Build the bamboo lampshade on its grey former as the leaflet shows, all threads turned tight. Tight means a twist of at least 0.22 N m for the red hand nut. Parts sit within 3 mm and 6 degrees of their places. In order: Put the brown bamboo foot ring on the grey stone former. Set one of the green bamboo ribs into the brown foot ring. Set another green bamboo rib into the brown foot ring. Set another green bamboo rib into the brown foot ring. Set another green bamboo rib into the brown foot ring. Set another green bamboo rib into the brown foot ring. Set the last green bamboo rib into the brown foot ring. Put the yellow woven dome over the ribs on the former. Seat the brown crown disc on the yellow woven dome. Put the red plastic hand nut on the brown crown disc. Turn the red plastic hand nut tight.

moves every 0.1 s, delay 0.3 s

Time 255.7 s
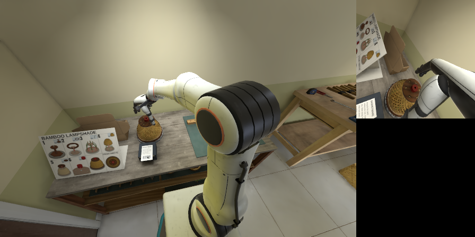C545 R447632387496600504424495565136t521484675i534649677m509649678r486557594l470555584e524534283

hold
hold
hold
hold
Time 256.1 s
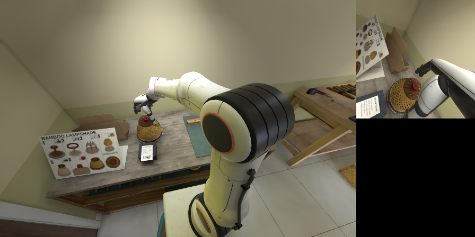C545 R448631385497600502424496565136t521484675i534649677m509649678r486557594l470555584e525533281

hold
hold
hold
hold
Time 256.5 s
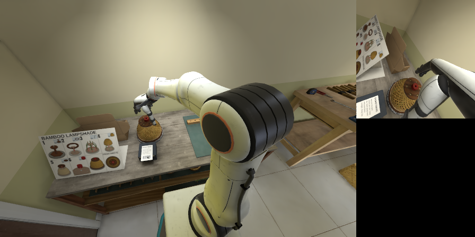C545 R448631385497600502424497565136t521484675i534649677m509649678r486557594l470556584e525533281

hold
hold
hold
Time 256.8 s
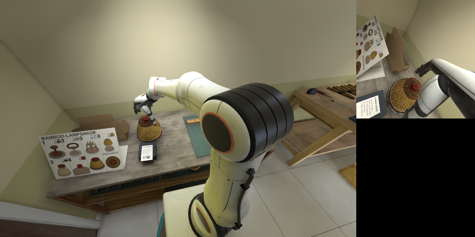C545 R448631385497600502424497565136t521484675i534649677m509649678r486557594l470555584e525533281

hold
hold
hold
hold
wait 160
done
